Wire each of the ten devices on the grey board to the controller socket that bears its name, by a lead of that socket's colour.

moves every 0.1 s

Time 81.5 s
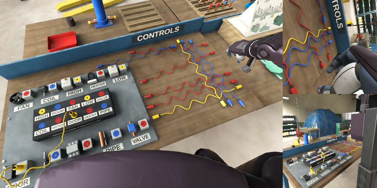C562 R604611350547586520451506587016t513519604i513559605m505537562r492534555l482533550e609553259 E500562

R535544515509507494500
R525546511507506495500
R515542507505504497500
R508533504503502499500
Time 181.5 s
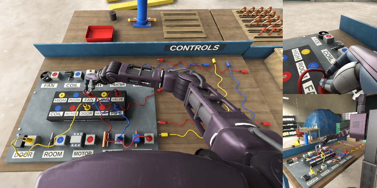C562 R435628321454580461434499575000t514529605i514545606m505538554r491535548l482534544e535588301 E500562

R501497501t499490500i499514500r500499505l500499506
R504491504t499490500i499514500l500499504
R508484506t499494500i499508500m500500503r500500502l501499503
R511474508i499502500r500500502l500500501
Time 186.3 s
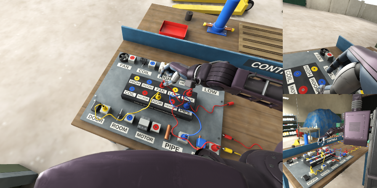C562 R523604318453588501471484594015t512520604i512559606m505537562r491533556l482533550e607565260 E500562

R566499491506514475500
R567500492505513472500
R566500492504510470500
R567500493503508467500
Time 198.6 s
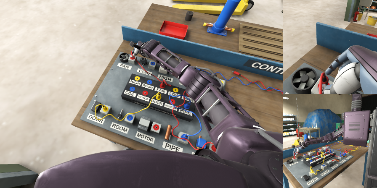C562 R487631381443581512521501598013t512521604i514556605m506537556r492536549l482534544e548589299 E500562

Ri499501500m500500505
Ri499500500r500500503l500500501
Rm500499503r500500502
Rr500500502
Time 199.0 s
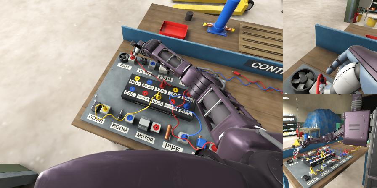C562 R487630381443581512521500598013t513522604i513557605m506537561r492534554l482533547e549589299 E500562

Rl500500501
R498499499500500499500l501500501
R494498498l501500503
R493498498t500504500i500495500
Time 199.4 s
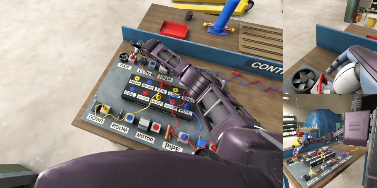C562 R486630381444582512521500598012t513522604i513557605m506537562r492534555l482533549e548589299 E500562

R495498498
Rt500504500i501494500
Rt500504500i501494500
Ri501494500
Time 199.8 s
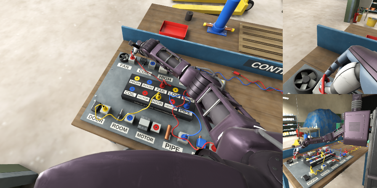C562 R486629381444582512521500598004t513527604i513550606m506537562r492534555l482533550e547589299 E500562

Rt499503500i500494500
Rt500504500i501494499
hold
Rt500502499
Rt501507497i501492497m500500498r500500499l500500498
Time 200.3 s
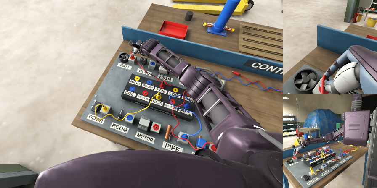C562 R486629381444582512521500598000t513528605i514546606m506537562r492534555l482533550e547589299 E500562

Rt501508497i501491497m500500497r500500497
Ri501490497
R498500500t501508498m500500497l501500498
R498502502m500500497r500500498
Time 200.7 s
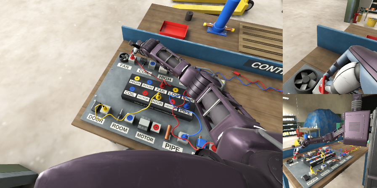C562 R486629381444582512521499598000t513529604i514544606m506537559r492534552l482533548e547589299 E500562

R498502502t501509497i502491496r500500498l501500498
R499502501499501499500t501511497i502490496m500500497r500500498l500500498
Ri502490496r500500498l500500498
Rm500500498r500500498l500500498
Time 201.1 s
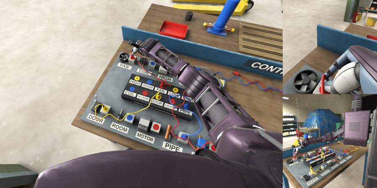C562 R485630382444582512521500598000t513529604i515543605m506537555r492534550l483533546e546588300 E500562

R500502500500500500500m500500498r500500498
hold
hold
Rm500501499r499501499l500501499
R500503500
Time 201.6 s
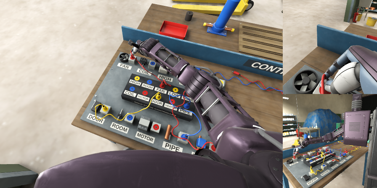C562 R485630382444582512521500598000t513529604i515544605m506537553r492534548l482533544e546588300 E500562

R500506500
R501508500
R501511500
R501511499r500501499l500501499
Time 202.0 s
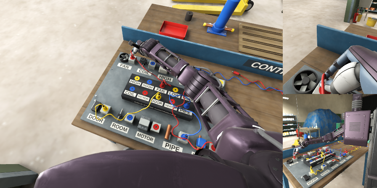C562 R485630383443581513521499598000t514529604i515543605m506538553r491535548l482534544e545589300 E500562

hold
R501510499
hold
hold
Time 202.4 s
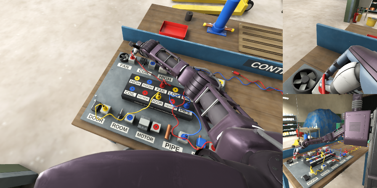C562 R486631382443582513521499598000t514529604i515543605m506538553r492535547l482535543e545589300 E500562

hold
hold
R500508500
R500509500
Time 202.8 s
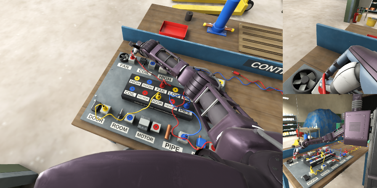C562 R486631383443581513521499598000t514529604i515543605m506538553r492535547l482535543e545589300 E500562

hold
hold
R500511500
R500512499
R500512499
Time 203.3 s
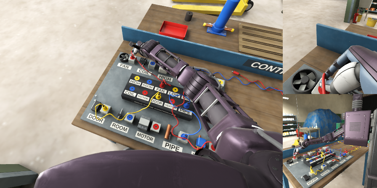C562 R486631383443581513521499598000t515529604i515543605m506538553r492535547l482535543e545589301 E500562

hold
hold
R500514499
R500515500
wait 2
R500510500r500501500
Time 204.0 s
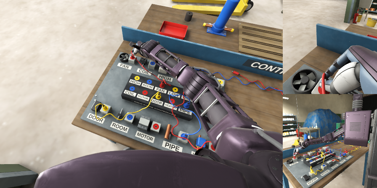C562 R486632384443581513521499598000t515528604i515543605m506538553r492535547l482535543e545589301 E500562

R500506500499500499500t499507498i500495498m500500502r500500501l500500501
R500506500t498499500i498505500m500500505r500499503l501499503
R501506499t498494500i498513500m500498507r500498507l501497505
R504504498499500498500t498494500i498514500m500499507r500499505l501498505
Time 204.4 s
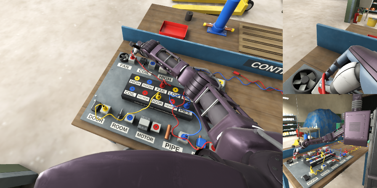C562 R486632383443581513521499598002t515527604i514546605m506537557r492534550l482534545e546589300 E500562

R506502496498500498500t497493500i498514500l500499504
Rt497495500i499506500r500500502
Rt499499500i500501500m499500502
R499499498i500498500r500500502l500500501
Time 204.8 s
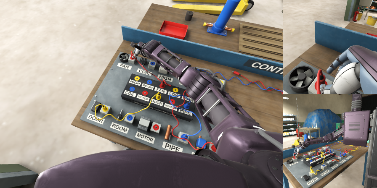C562 R488632381444582511521501598014t512521604i513559605m506536562r492534554l482533549e547589299 E500562

hold
hold
R506491498t500498500i500502500e510495502
R512480497
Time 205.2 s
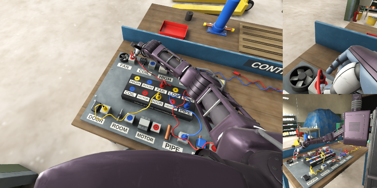C562 R489631381444582511521501598013t512521604i513558605m505536563r492534555l482533550e549589299 E500562

R515468496
R514459496
R512455497
R511457497
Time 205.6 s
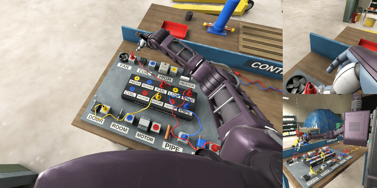C562 R495616380444582511521500598016t512519604i513559605m505536563r492534555l482533550e558584300 E500562

R509466497
R507476498
R503488498
hold
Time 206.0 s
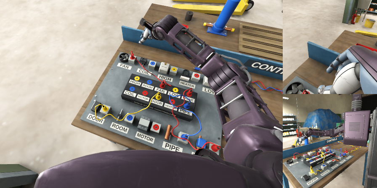C562 R498605379444582511521501598016t512519604i513559605m505536563r492534555l482533550e562579300 E500562

R499499499
hold
B500499500
B502492500
B506479499
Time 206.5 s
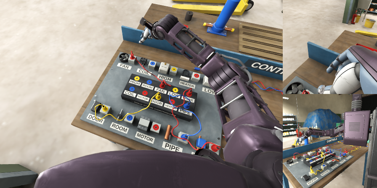C562 R498605379445582511521501598016t512519604i513559605m505536563r492534555l482533550e563579301 E500562

B511465499
B514453498
B516447498
B516447498
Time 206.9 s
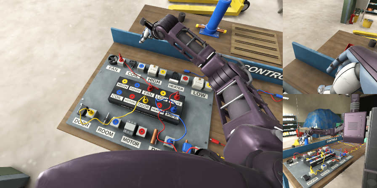C562 R498605379444582511521501598016t512519604i513559605m505536563r492534555l482533550e562579300 E500562

B514452499
B511461499
B508474499
B503489500
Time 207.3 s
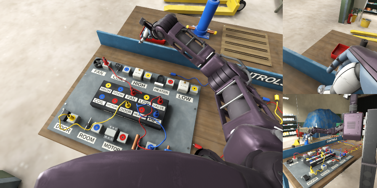C562 R497605379444582511521501598016t512519604i513559605m505536563r492534555l482533550e560579300 E500562

hold
hold
hold
hold
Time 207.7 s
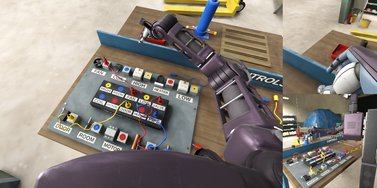C562 R498605379445582511521501598016t512519604i513559605m505536563r492534555l482533550e563579301 E500562

hold
hold
hold
hold
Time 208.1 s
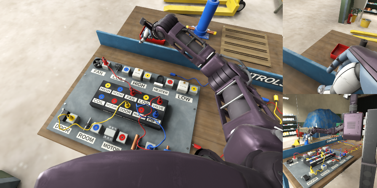C562 R498605379444582511521501598016t512519604i513559605m505536563r492534555l482533550e562579300 E500562

R508498496
R518497492
R531497487500501497500
R540497482500502494500
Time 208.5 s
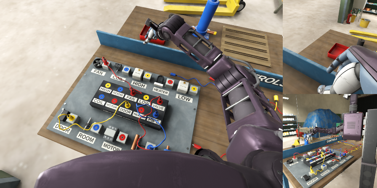C562 R505604376446583512521500598016t512519604i513559605m505536563r492534555l482533550e568579297 E500562

R550497478500503491500
R558497475500503488500
R562498474499504485500e543485474
R564499473498504483500e541481472
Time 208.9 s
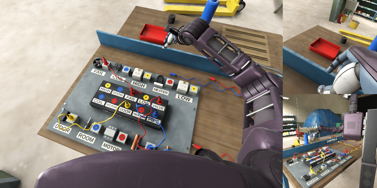C562 R528604367460591514526497597016t512519604i513559605m505536563r492534555l482533550e585576288 E500562

R564499473498504482500
R563499473497504481500
R564499473496505479500
R563499474496505478500
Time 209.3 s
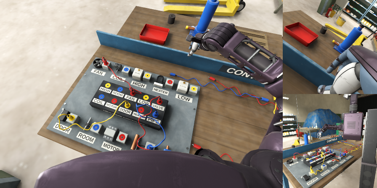C562 R556604356486598512531493595016t512519604i513559605m505536563r492534555l482533550e598569276 E500562

R563499474495504478500
R563500474494503478500
R564500474493503477500
R563500475493503477500
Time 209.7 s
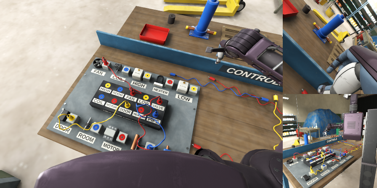C562 R584604345518598504532490594016t512519604i513559605m505536563r492534555l482533550e606563264 E500562

R562500475492503478500
R562501475491503479500
R563501475491503479500
R564502475491502480500
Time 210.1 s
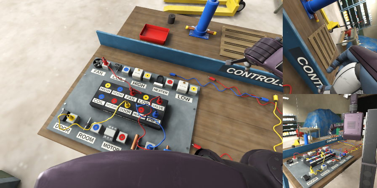C562 R611604334547588491534492594016t512519604i513559605m505536563r492534555l482533550e610557254 E500562

R561508476491502482500
R559515476491502484500
R552527479492502485500
R545538482492501487500
